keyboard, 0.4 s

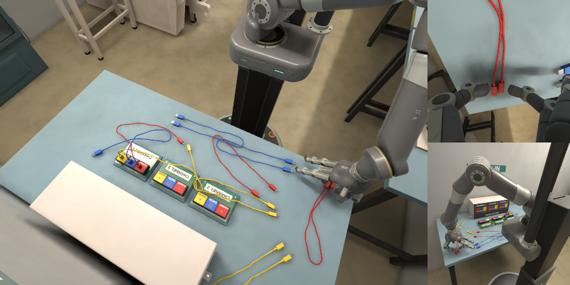R 439 814 269, -4 100 8, -75 -8 65, 35, tips 0 -30 157, 30 125 157, 0 28 160, -30 122 159. Base. Camera 839, 1 87 49, 100 -1 0

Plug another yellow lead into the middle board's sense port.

> a11 f19 s3
